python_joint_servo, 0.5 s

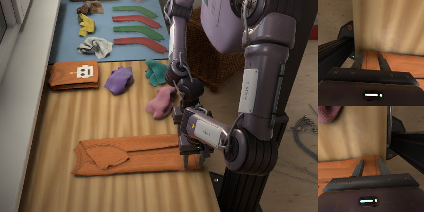R joints 14 27 -85 98 -43 -66 38, 153 -28 781, 0 0 -100, -100 4 0, 42. L joints 18 43 -89 106 -37 -58 29, 160 116 782, 0 0 -100, 100 -5 0, 44. Torso joints 890. Base. Camera 424 882 1717, -13 -75 -65, -99 15 3
right.servo_j([0.247, 0.480, -1.485, 1.714, -0.750, -1.151, 0.667])
right.gripper.move(0.042)
left.servo_j([0.311, 0.753, -1.553, 1.852, -0.637, -1.007, 0.499])
left.gripper.move(0.044)
torso.move(0.890)
base.move(0.000, 0.000, 0.000)

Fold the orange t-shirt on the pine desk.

right.servo_j([0.247, 0.478, -1.485, 1.706, -0.748, -1.146, 0.665])
right.gripper.move(0.044)
left.servo_j([0.312, 0.752, -1.555, 1.850, -0.632, -1.005, 0.496])
